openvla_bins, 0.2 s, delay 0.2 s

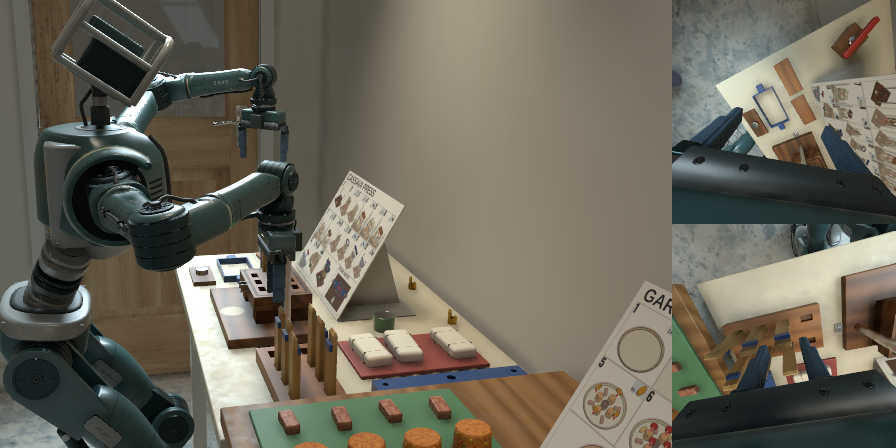R -110 122 1399, -3 96 26, -28 -26 93, 42. L -195 -184 2052, -3 97 26, 92 13 -37, 110. Base. Camera 658, 3 -97 -26

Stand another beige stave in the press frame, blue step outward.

131 134 128 128 128 128 98 128 128 128 128 128 128 255 128 128 128
